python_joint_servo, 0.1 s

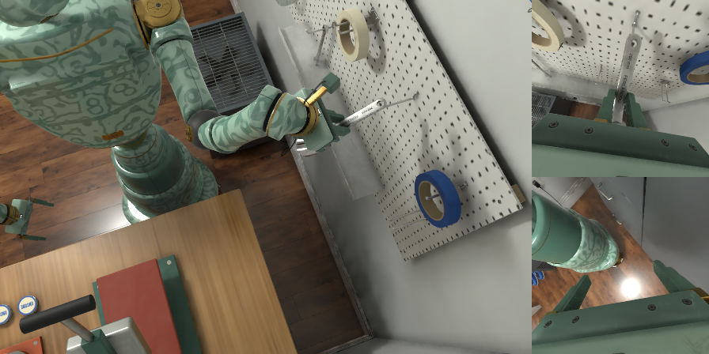R joints -2 58 -55 74 -75 31 -101, 193 -375 770, 11 45 -88, 89 -45 -12, 110. L joints 83 1 23 78 47 141 -34, 466 514 1460, 0 70 -71, 100 1 0, 21. Torso joints 511. Camera 779 243 2252, -31 11 -95, 33 94 0
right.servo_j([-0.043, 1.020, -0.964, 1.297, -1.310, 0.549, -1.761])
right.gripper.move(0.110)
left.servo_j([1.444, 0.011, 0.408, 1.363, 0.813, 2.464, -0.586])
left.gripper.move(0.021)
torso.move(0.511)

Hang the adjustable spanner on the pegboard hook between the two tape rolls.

right.servo_j([-0.043, 1.020, -0.963, 1.296, -1.309, 0.549, -1.763])
left.servo_j([1.411, 0.022, 0.392, 1.385, 0.842, 2.451, -0.575])
left.gripper.move(0.000)
